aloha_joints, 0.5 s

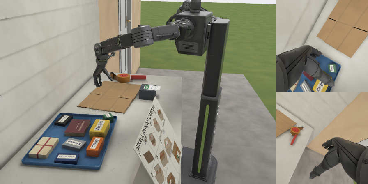R joints -65 61 94 129 91 -81 10, 313 -458 438, 0 0 -100, 100 0 0, 81, tips 13 -10 103, 18 89 104, 3 90 105, -11 90 102, -24 88 86. L joints 100 74 -119 97 88 -63 17, 442 410 230, -49 5 -87, -87 9 49, 81, tips 13 11 103, 17 -87 105, 3 -89 106, -11 -90 102, -23 -85 87. Torso joints 827. Base. Camera -266 1553 746, 37 -84 -40, -91 -41 1
[1.737, 1.297, -2.075, 1.693, 1.537, -1.094, 0.294, 1.00, 0.013, 0.011, 0.103, 0.017, -0.087, 0.105, 0.003, -0.089, 0.106, -0.011, -0.090, 0.102, -0.023, -0.085, 0.087, -1.135, 1.065, 1.641, 2.249, 1.580, -1.420, 0.175, 1.00, 0.013, -0.010, 0.103, 0.018, 0.089, 0.104, 0.003, 0.090, 0.105, -0.011, 0.090, 0.102, -0.024, 0.088, 0.086, 0.827, 0.000, 0.000, 0.000]

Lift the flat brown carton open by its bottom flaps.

[1.717, 1.325, -2.075, 1.761, 1.492, -1.016, 0.358, 0.75, 0.013, -0.003, 0.105, 0.017, -0.076, 0.105, 0.003, -0.077, 0.105, -0.011, -0.078, 0.102, -0.023, -0.075, 0.092, -1.122, 1.039, 1.578, 2.177, 1.497, -1.341, 0.272, 0.78, 0.013, 0.002, 0.105, 0.018, 0.075, 0.106, 0.003, 0.077, 0.105, -0.011, 0.077, 0.102, -0.024, 0.079, 0.090, 0.825, 0.000, 0.000, 0.000]
